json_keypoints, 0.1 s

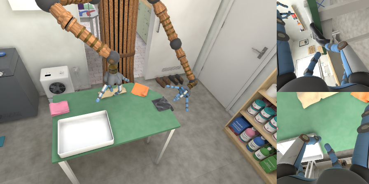R 618 -225 1058, 0 0 -100, 87 50 0, 23, tips 0 -21 179, 146 0 158, 0 21 179, -146 0 158. L 648 343 841, 43 -89 -17, -52 -9 -85, 28, tips 0 24 179, 145 0 159, 0 -24 179, -146 0 158. Base. Camera 1398 -402 1860, -64 30 -70, 34 94 9
{"right": {"points": [618.6, -225.6, 1178.4, 599.8, -235.8, 1058.4, 636.8, -214.5, 1058.4], "thumb": [0.0, -21.1, 179.1], "index": [145.6, 0.0, 158.0], "middle": [0.1, 21.2, 179.2], "ring": [-146.1, 0.1, 157.5]}, "left": {"points": [596.7, 449.6, 860.6, 635.9, 340.9, 820.3, 660.7, 345.3, 861.3], "thumb": [0.0, 24.0, 179.1], "index": [144.6, 0.1, 158.9], "middle": [0.0, -23.7, 178.8], "ring": [-145.8, -0.2, 157.8]}, "base": [0.0, 0.0, 0.000]}

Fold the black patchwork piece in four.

{"right": {"points": [618.6, -225.7, 1178.2, 599.8, -235.8, 1058.2, 636.8, -214.3, 1058.3], "thumb": [0.0, -20.9, 179.0], "index": [145.8, 0.0, 157.4], "middle": [0.0, 21.9, 178.4], "ring": [-145.8, 0.1, 157.6]}, "left": {"points": [582.7, 443.7, 850.2, 630.0, 336.1, 816.0, 656.7, 346.2, 854.9], "index": [145.4, 0.1, 158.2], "middle": [0.0, -23.6, 178.8], "ring": [-146.1, -0.2, 157.6]}}
